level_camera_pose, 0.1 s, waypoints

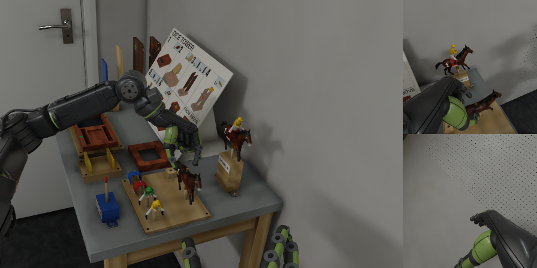R 73 347 334, 8 -14 99, 93 -34 -12, 96, tips 15 -12 123, 21 106 124, 4 106 125, -13 107 122, -28 104 102. L 14 546 774, 20 89 -42, -91 0 -42, 21, tips 15 -21 124, 15 -72 125, 6 -43 74, -10 -40 66, -21 -39 60. Camera 655, 5 51 86, 100 -10 0
R518587333508486599593466488096t500500500i500500500m500500500r500500500l500500500 L504637443520589458409500458021t500500500i500500500m500500500r500500500l500500500

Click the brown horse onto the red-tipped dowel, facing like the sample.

L504638443520588457410500457020i500501500m500500499r500501500l500500499
